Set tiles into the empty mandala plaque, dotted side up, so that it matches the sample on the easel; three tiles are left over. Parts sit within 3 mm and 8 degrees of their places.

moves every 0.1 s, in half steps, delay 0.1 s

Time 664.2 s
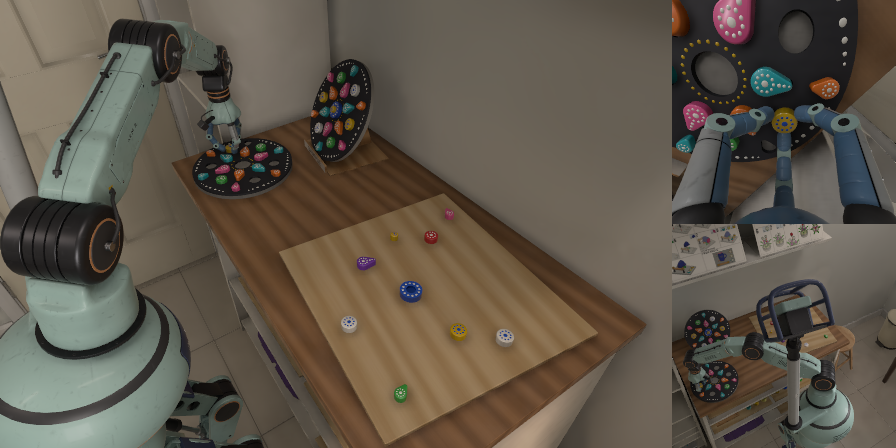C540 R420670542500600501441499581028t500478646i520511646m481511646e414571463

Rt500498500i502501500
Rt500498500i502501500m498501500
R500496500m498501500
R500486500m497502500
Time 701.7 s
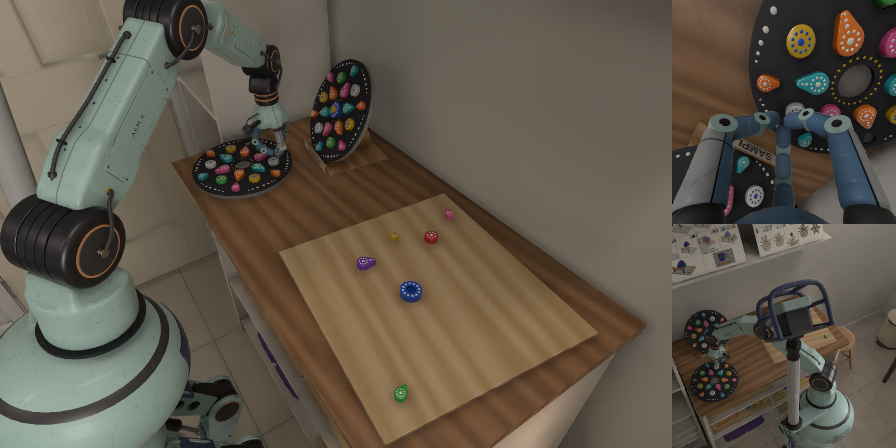C540 R458662517501600500457501590006t500486642i509505641m492504641e434552446

R583498407499572497500
R594500404499576497500i505503502m494503502
R597500410501576498500
R598500416499576497500
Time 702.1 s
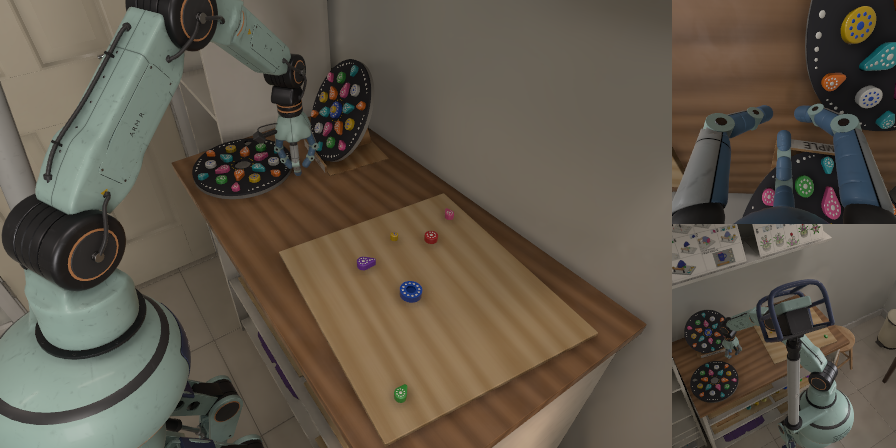C540 R474662499501600499502501600030t500477647i520512646m481511646e440547438

R605500417499576497500
R611500423499576497500
R617500428500576496500
R617500435500576496500
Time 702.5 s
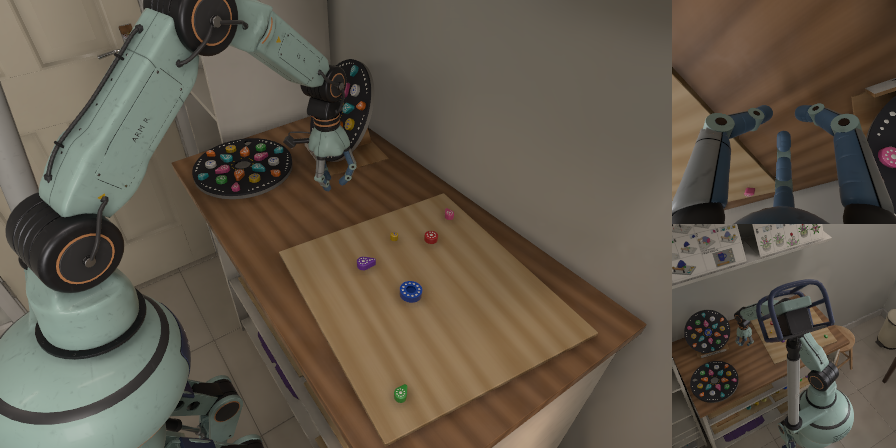C540 R500662479502600499562500579031t500476647i520512647m480511647e453548428

R620500442500576496500
R624500448502576497500
R625500454502576497500
R627500459503576495500
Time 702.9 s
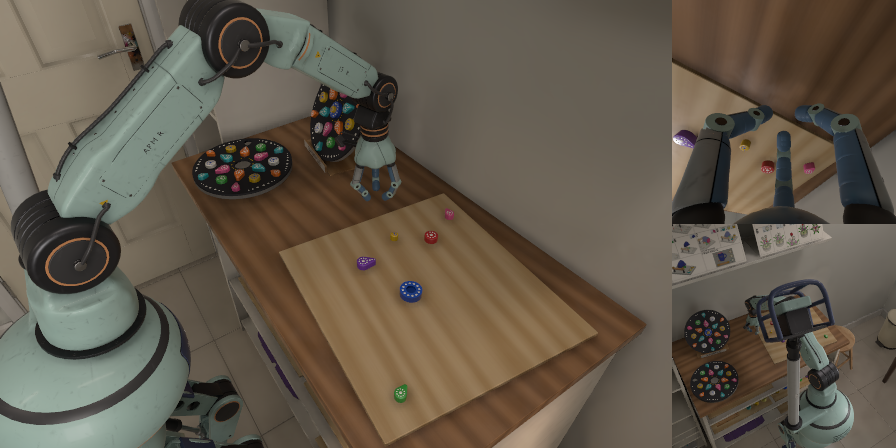C540 R526662467503600498594498533031t500476647i520512647m480511647e465557423

R627500466501576494500
R619502473500568496500
R603506480502558497500
R573514489503542495500
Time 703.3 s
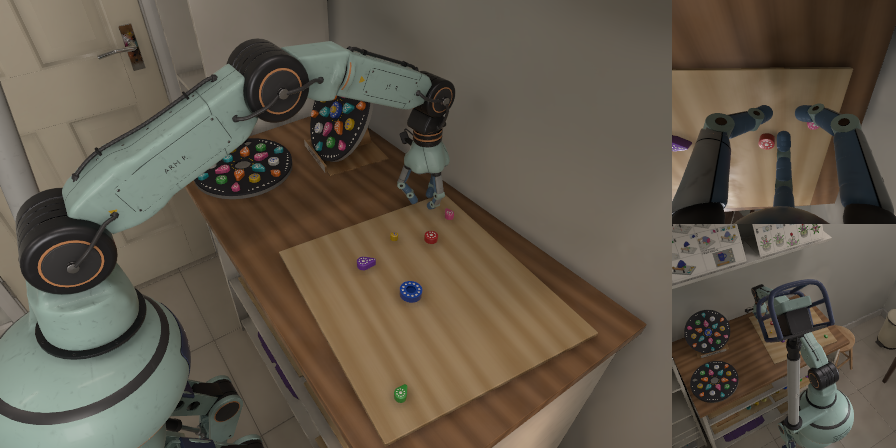C540 R553662460504600497598495479031t500476647i520512647m480511647e478579421

R541518496500524496500
R519516499499510497500
R506512501
R502504501501500498500
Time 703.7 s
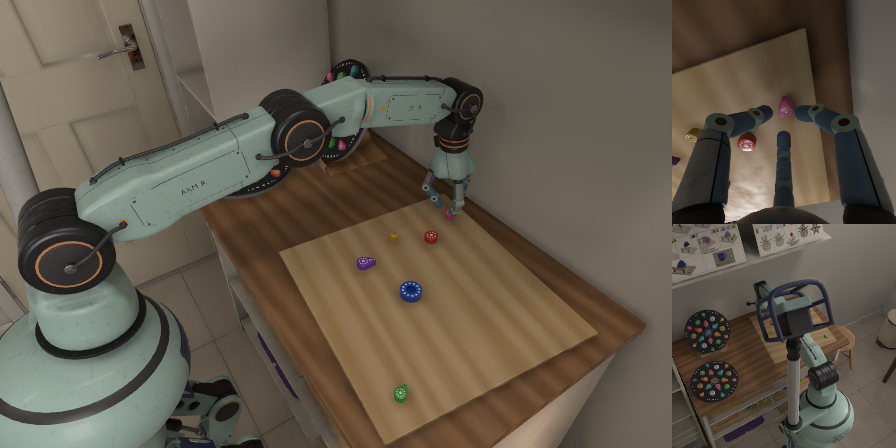C540 R561665459505600497593494464031t500476647i520512647m480511647e481590421

R499502502
hold
hold
hold
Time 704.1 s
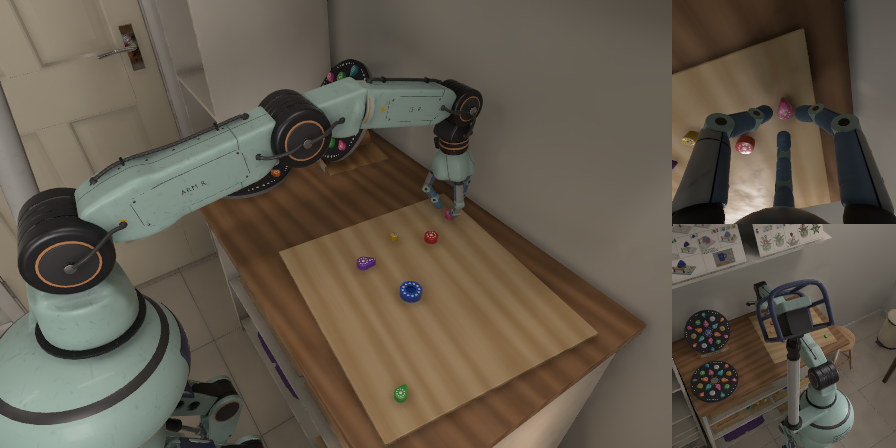C540 R561665459506600497593494464031t500476647i520512647m480511647e481590421

R502508501
R504516500
R503520499
R502518501
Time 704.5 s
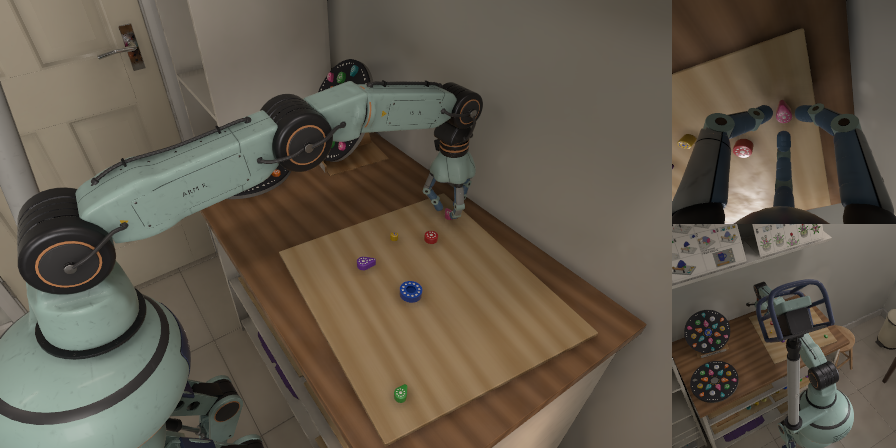C540 R561668459506600497593494464031t500476647i520512647m480511647e481592421

R500512500
R500508500t500505500i496497500m504498500
R500504500
R500504500t500505500i496497500m505498500
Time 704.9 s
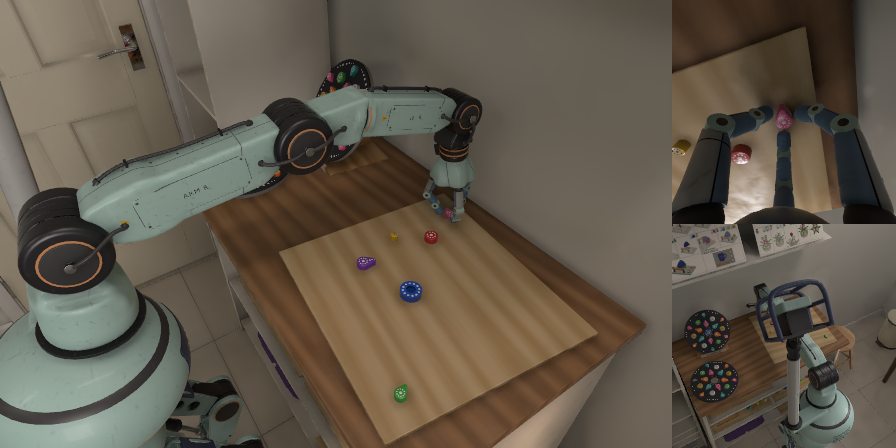C540 R561670459506600497593494464025t500480647i518510647m482510647e481594421

Rt500505500i495498500m505498500
Rt500504499i495498498m505497498
Rt500514493i483490490m517490490
Rt500523486i472483479m528483479
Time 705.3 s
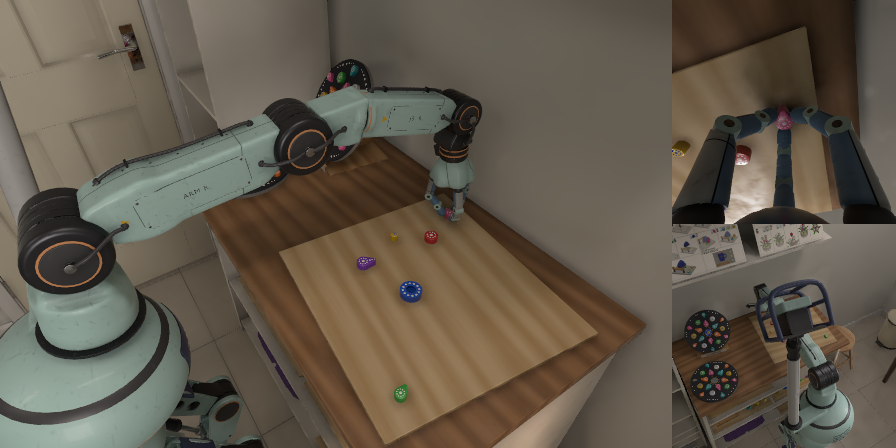C540 R561670459506600497593494464017t500484646i514508646m486508646e481594421

Rt500524485i471483478m529483478
Rt500523486m528484479
Rt500523486i471483478m529484478
Ri471482477m529483477
R500498500
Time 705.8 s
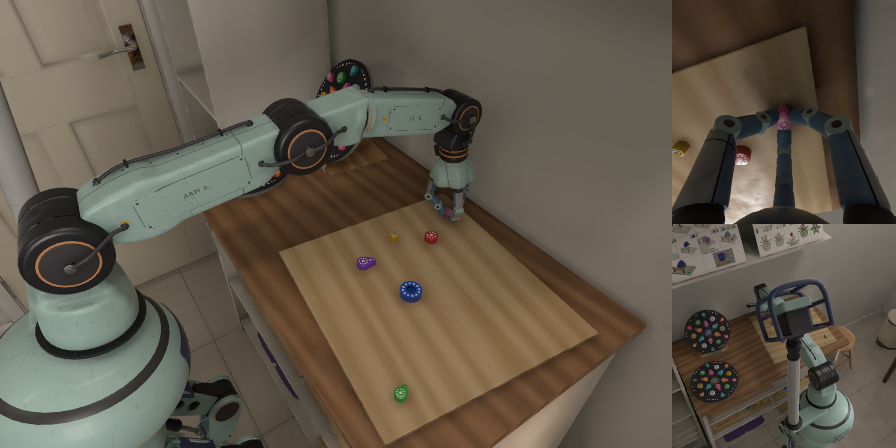C540 R561670459506600497593494464014t500485645i513508645m487508645e481594421

R500496500
R500496500
R500494500
R500490500t500524485
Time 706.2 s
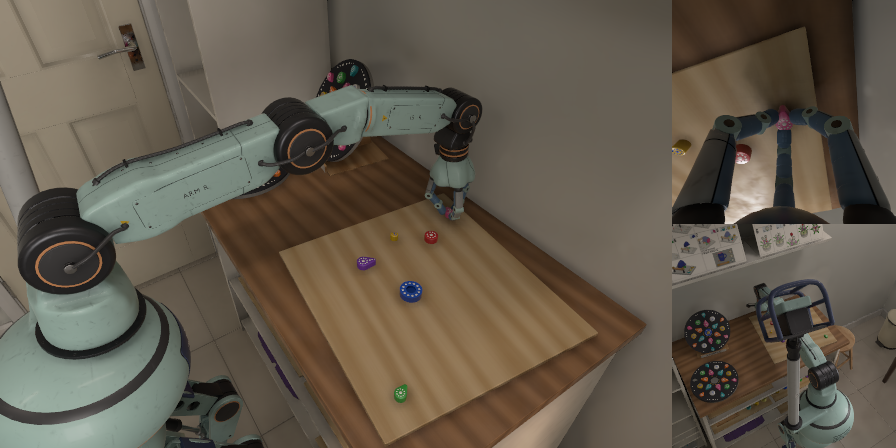C540 R561669459506600497593494464014t500485645i513508645m487508645e481593421

R500484500
R497478501500498500500
R489472503500494500500
R474468506499486502500
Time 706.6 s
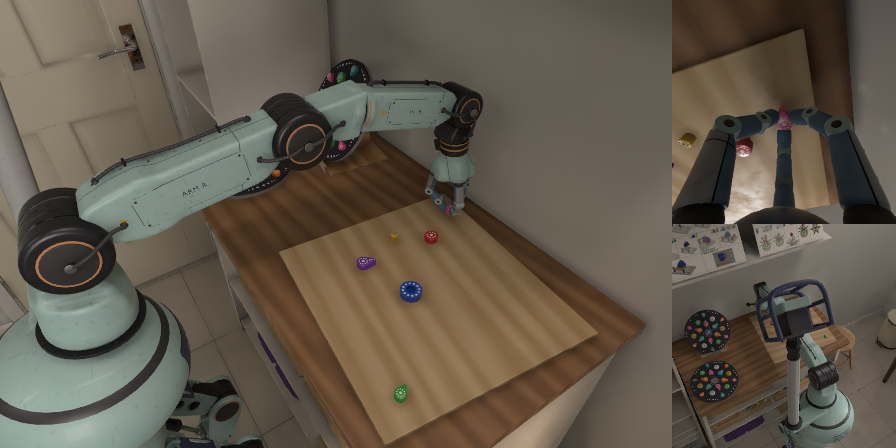C540 R560665459506600497594494466014t500485645i513508645m487508645e480588421

R443478511499472502500
R412488517498456503500
R384494526498444503500i470481476m530483477
R374498532500438504500
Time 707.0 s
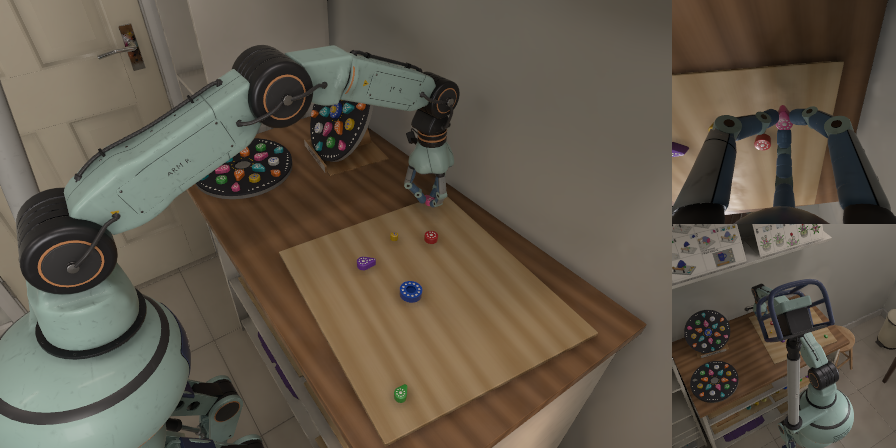C540 R543662463505600498600495496014t500485645i513508645m487508645e471566422

R370500539499434506500
R370502543499432506500
R368502550499432506500
R375500553500434504500
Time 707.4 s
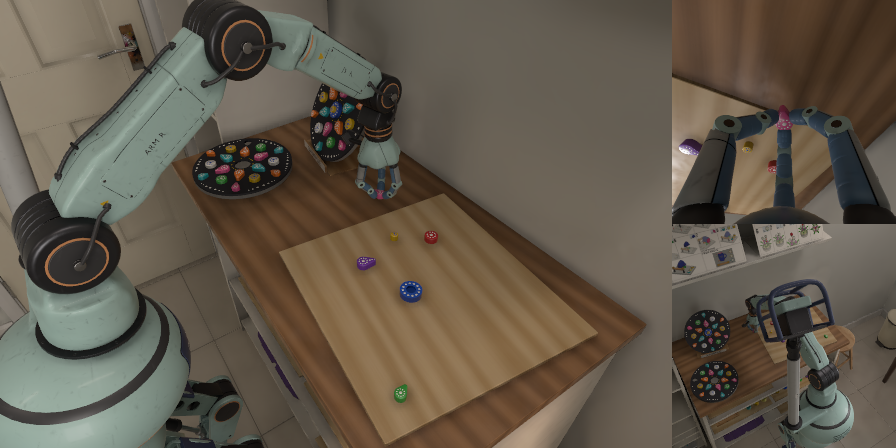C540 R518662471504600499592497539014t500485645i513508645m487508645e461553424

R379500560500434504500
R379500567500432504500
R383500572500434504500
R388500576501432503500
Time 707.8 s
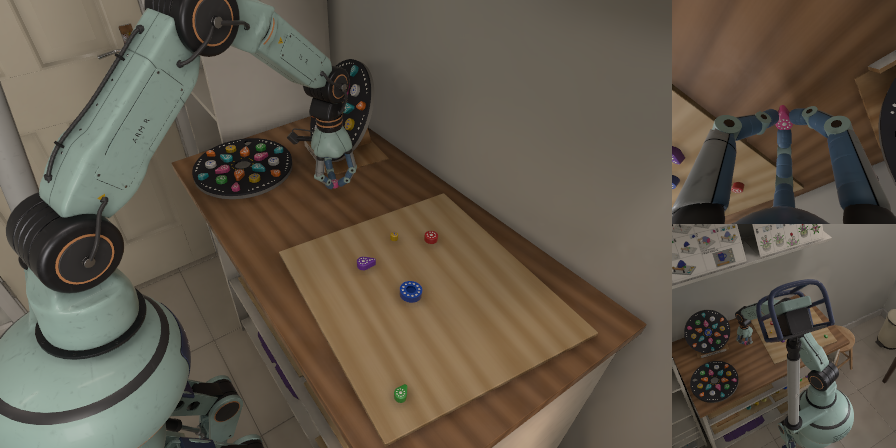C540 R492662485502600500562499578014t500485645i513508645m487508645e449546430

R392500581502432504500
R396500586502434504500
R402500592502436504500
R404502597503434502500
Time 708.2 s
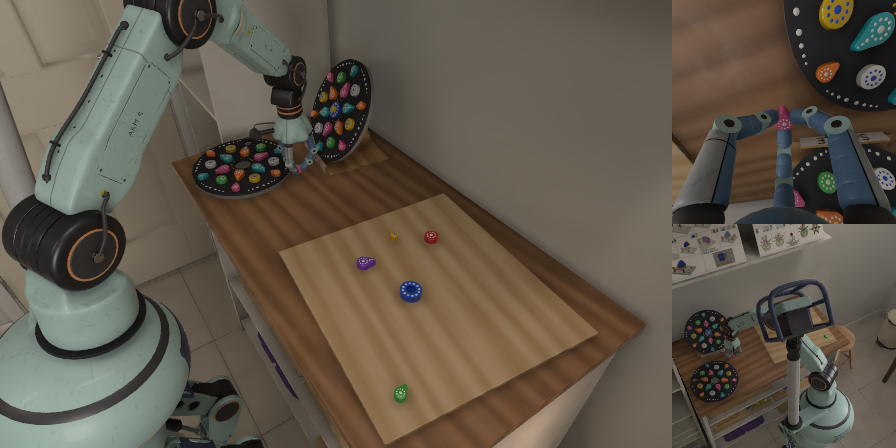C540 R468662503500600501516499599014t500485645i513508645m487508645e439546438

R408502602503432502500
R410500605503432502500i471481476m529483477
R416500607503434502500
R422500610504434500500
